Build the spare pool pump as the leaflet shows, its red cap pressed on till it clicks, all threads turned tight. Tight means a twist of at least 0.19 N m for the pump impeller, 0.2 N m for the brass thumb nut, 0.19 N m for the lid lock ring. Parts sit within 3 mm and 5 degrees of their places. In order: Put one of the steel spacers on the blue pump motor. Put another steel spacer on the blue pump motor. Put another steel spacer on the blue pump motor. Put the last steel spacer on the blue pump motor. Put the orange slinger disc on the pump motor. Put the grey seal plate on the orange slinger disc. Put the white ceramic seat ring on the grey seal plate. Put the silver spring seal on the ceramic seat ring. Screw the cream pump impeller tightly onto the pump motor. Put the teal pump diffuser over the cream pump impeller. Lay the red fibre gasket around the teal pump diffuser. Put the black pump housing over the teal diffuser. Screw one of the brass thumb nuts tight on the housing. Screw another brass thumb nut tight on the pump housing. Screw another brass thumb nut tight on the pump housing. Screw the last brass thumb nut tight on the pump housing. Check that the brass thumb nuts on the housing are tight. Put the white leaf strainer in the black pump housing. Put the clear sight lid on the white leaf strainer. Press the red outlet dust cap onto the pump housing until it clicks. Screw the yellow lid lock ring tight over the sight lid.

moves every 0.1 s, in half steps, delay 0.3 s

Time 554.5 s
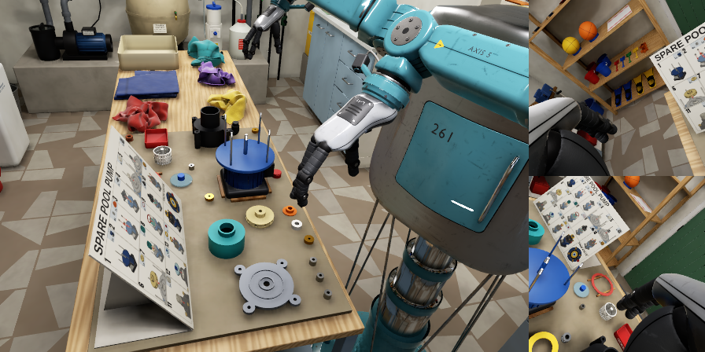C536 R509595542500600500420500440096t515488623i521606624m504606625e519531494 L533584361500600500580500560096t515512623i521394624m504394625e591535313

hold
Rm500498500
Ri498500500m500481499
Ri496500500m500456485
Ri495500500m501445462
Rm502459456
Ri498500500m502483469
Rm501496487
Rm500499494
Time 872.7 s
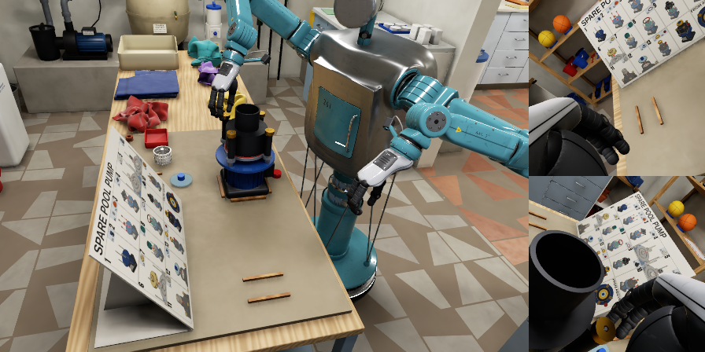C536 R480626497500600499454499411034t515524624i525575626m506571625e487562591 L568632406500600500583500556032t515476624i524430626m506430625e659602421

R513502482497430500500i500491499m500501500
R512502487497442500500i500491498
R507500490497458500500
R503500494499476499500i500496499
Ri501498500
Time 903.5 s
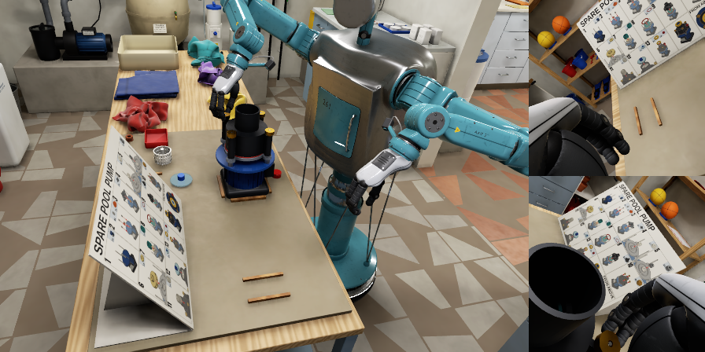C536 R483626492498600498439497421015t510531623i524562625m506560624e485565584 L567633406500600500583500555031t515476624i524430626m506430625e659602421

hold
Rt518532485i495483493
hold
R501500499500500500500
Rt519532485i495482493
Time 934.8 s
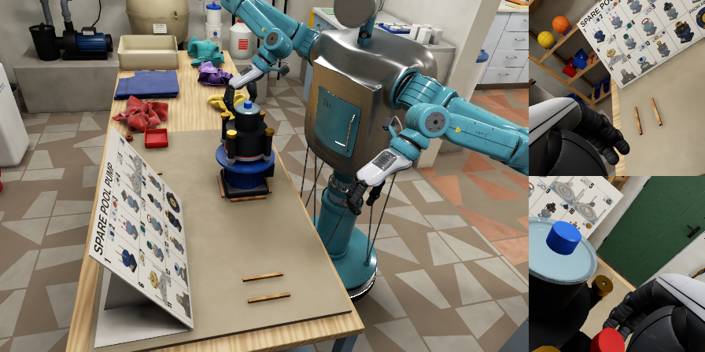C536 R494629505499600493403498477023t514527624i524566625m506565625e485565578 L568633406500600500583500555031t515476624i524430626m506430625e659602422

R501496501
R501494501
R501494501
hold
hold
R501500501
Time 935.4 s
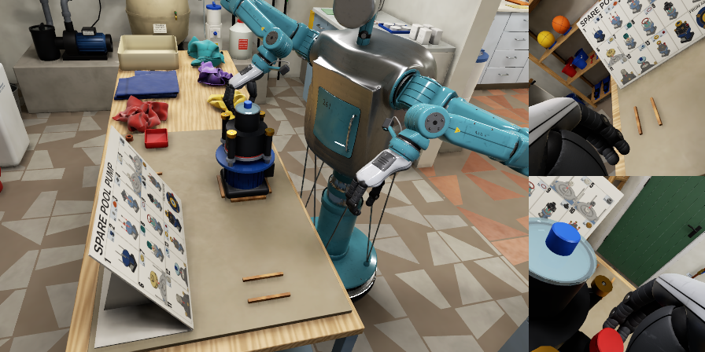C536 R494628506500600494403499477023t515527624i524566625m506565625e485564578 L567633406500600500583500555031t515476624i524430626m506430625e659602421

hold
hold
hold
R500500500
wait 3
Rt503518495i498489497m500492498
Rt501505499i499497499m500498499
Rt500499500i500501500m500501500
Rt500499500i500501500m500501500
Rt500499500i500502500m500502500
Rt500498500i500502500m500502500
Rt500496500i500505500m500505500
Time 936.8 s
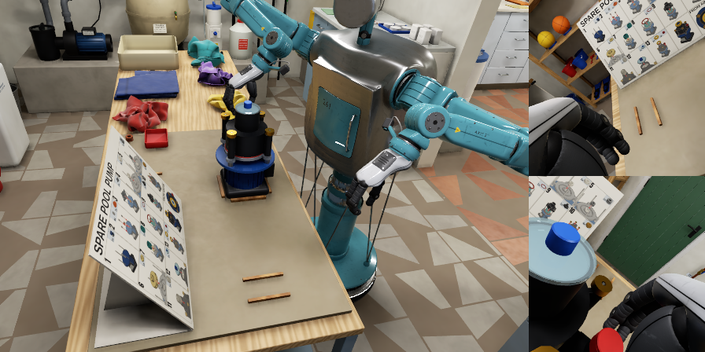C536 R494628506500600494403499477027t515525624i524568626m507567625e485565578 L568633406500600500583500555031t515476624i524430626m506430625e659602422

Ri500503500
Rt500498500
hold
hold
hold
R493474502500498500500t500497500i500502500m500503500
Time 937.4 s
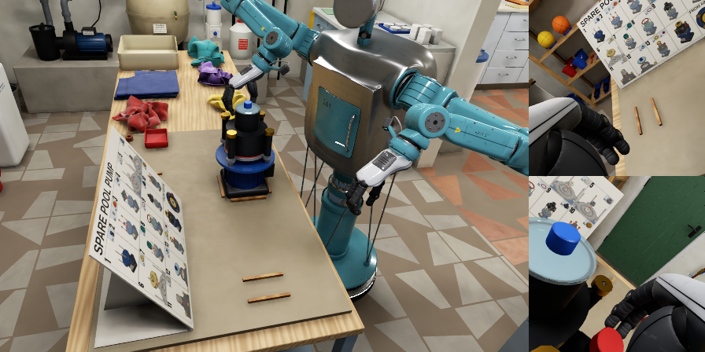C536 R494628506500600494403499477035t515521624i524572626m507572625e485565578 L568633406500600500583500555031t515476624i524430626m506430625e659602422

R479454508500490500500t500492500i500508500m500508500
R447464519501468501500t500487500i500513500m500513500
R419492532503448500500t500484500i500516500m500516500
R421528539503438500500t500482500i500517500m500517500
R444558540501436501500t501484500i499514500m500517500e493570599
R482584540503436503500t501488499e499568584
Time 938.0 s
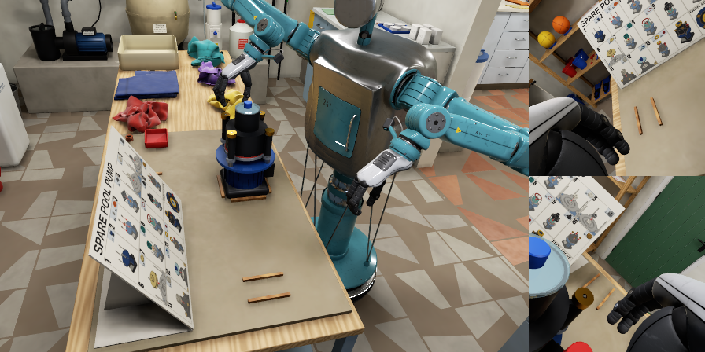C536 R486622508501600495408499461055t515512625i524582626m507582626e485565587 L568633406500600500583500555031t515476624i524430626m506430625e659602422

R512600541503438503500i500506499e504562569
R531600537501438501500
R544592532501436501500
R551590531500436503500i500501500
R554588530500440503500
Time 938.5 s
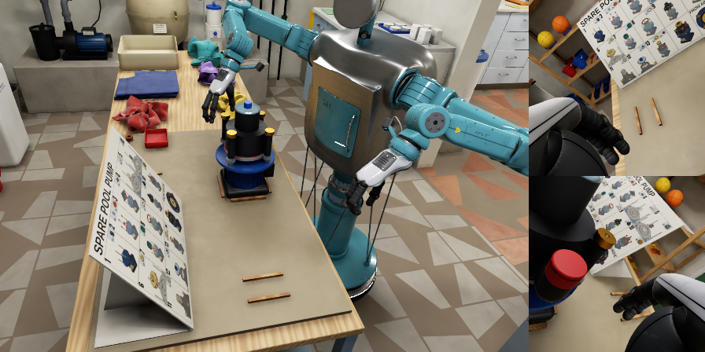C536 R478642519502600498445500417093t515492624i524600625m507602626e483583612 L568633406500600500583500555031t515476624i524430626m506430625e659602421

R543570524501452501500
R532548516501466501500
R517526508500484500500e500502500
hold
hold
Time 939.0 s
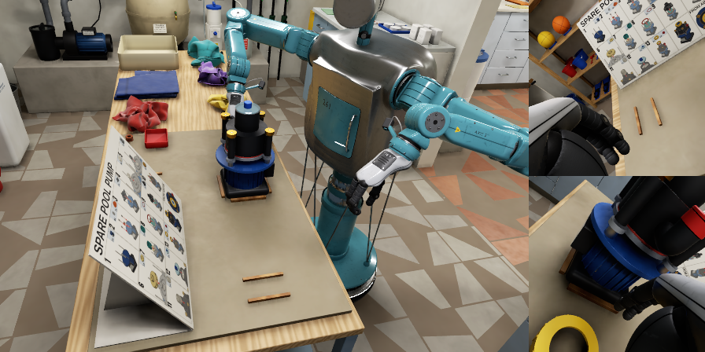C536 R491663527500600500493500400095t515492624i524602625m507602626e485595620 L568633406500600500583500555031t515476624i524430626m506430625e659602421

hold
R505518494501498499500
R512538490
R514548488
R509546490
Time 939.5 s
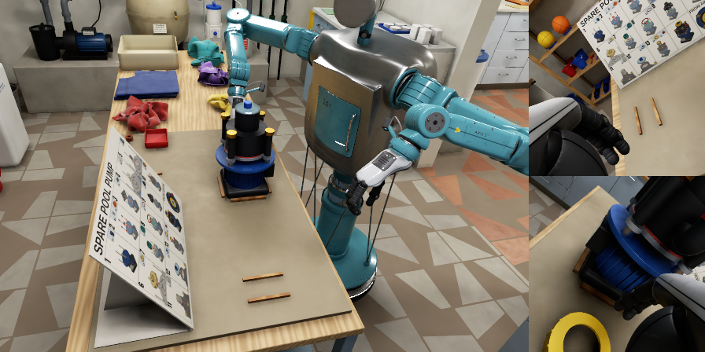C536 R493667527500600500498500400095t515492624i524602625m507602626e484595619 L568633406500600500583500555031t515476624i524430626m506430625e659601422

R505540494
R504534498
R501520499
R500506500
hold
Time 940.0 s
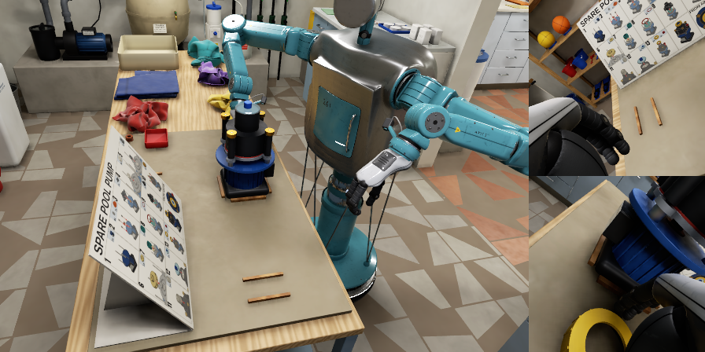C536 R495677525501600500499500400095t516492624i524602625m507602626e482600615 L568633406500600500583500555031t515476624i524430626m506430625e659601422

Rt500505501i500497500m500498500
Rt500507501i500494500m500496500
hold
Rt499505500i500495500m500496500
Rt499504500i500495500m500496500
Ri500495500m500496500
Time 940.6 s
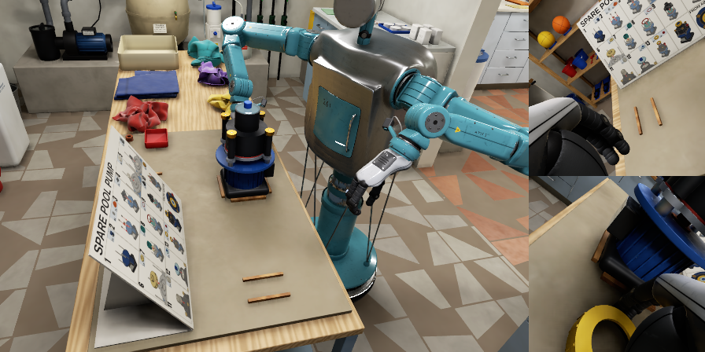C536 R495679525501600500499500400089t516496624i524598625m507600626e482602614 L567633406500600500583500555031t515476624i524430626m506430625e659601422

Rt500499500i500501500m500496500
Ri500501500m500495500
Rt500501500i500499500m500501500
Rt501512501i500493501m500497500
Rt501523501i499488501m500492500
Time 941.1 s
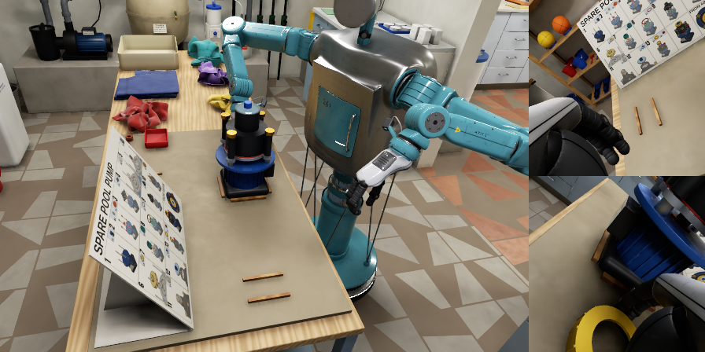C536 R495679525501600500499500400080t515499624i524594625m507595626e482602614 L568633406500600500583500555031t515476624i524430626m506430625e659601422

Rt501529499i499485500m500487498
Ri499485500m500487499
hold
hold
R496474502
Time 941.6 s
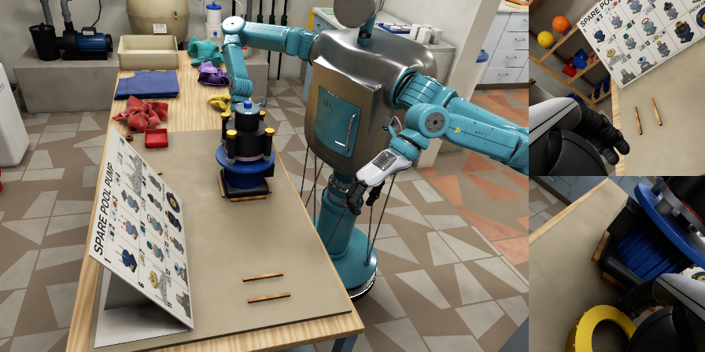C536 R495679525501600500499500400076t515501625i524593626m507593626e482602614 L568633406500600500583500555031t515476624i524430626m506430625e659601422

R490446505
R476418514
R463400523e524452544
R454390526e527456544
R450388527
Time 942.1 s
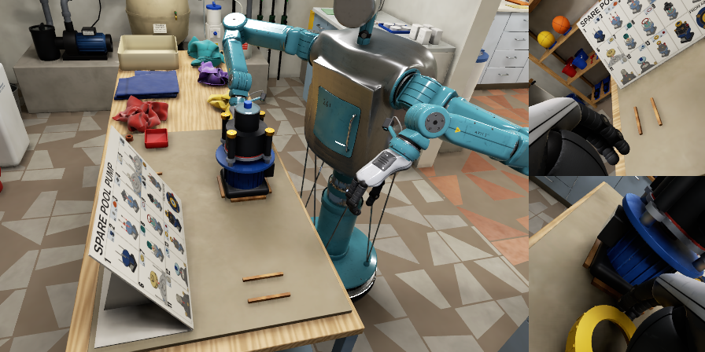C536 R492669526501600500498500400076t515501625i524592625m507593625e484597618 L568633406500600500583500555031t515476624i524430626m506430625e659601422

R452388529
R452388529
R449386529
R449386529
R450386527e506468497
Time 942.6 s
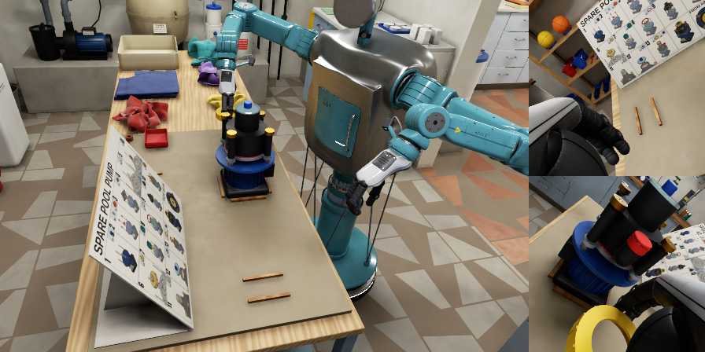C536 R480639534501600500499500400076t515501625i524592625m507593625e490589629 L568633406500600500583500555031t515476624i524430626m506430625e659601422

R454388520e501460487
R470394491
R493408458
R522444423
R547482399e483452430
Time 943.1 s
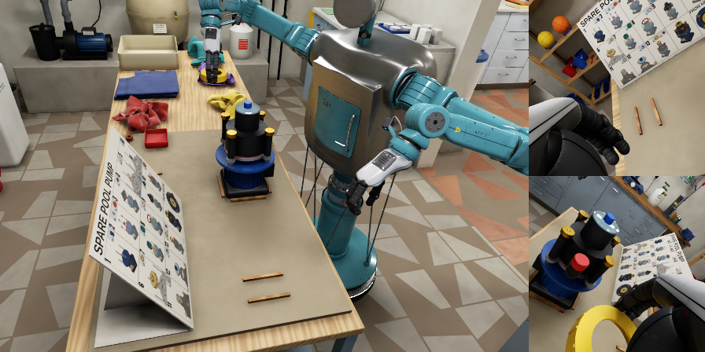C536 R468609538501600500499500400076t515501625i524592625m507593625e491580626 L568632406500600500583500555031t515476624i524430626m506430625e659601422

R558502390e486454421
R559506389e490456417
R559508389
R561508390
R558508393
